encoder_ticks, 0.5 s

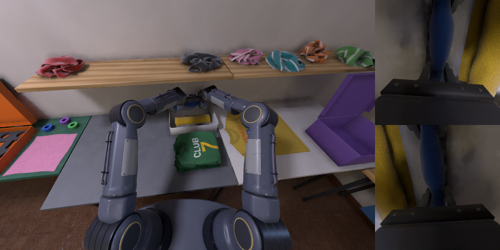R joints -2 61 18 53 -45 37 -70, 768 -80 90, 60 18 -78, 78 10 62, 30. L joints -12 62 12 56 -58 40 -39, 751 43 87, 62 -3 -78, -78 -10 -61, 31. Torso joints 400. Base. Head 0 48. Camera 54 0 652, 67 0 -74, 0 -100 0
2020,2746,2252,2653,1537,2463,1252,30,1916,2754,2184,2685,1389,2503,1604,31,400,0,0,2048,2049,2594

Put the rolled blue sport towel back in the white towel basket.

2019,2773,2259,2612,1542,2476,1233,30,1922,2777,2192,2646,1396,2510,1580,30,400,0,0,2048,2051,2593
